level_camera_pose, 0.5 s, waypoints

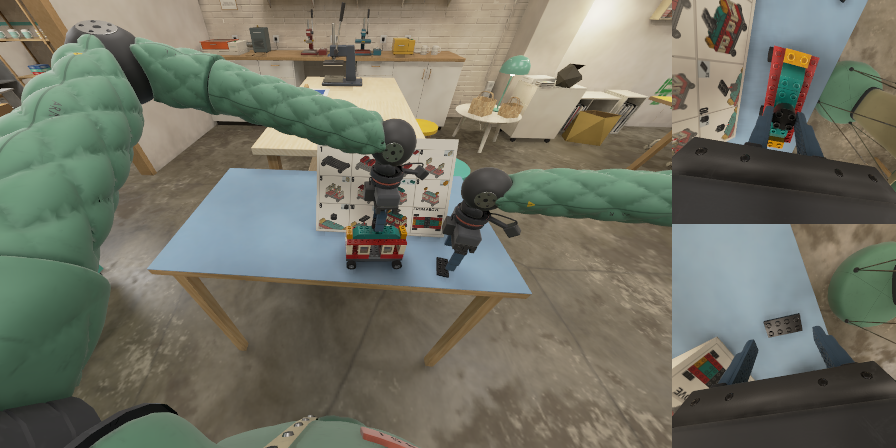R 306 475 382, 0 100 0, -30 0 -95, 77. L 108 395 424, -1 100 0, 1 0 -100, 30. Base. Head 6 43. Camera 540, 0 69 72, 100 0 0
R577619346500600500470500405077 L527599356499600500501500400030 B500500500 E500500

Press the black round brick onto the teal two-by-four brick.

R576619346500600500470500405077 L527599356499600500501500400020
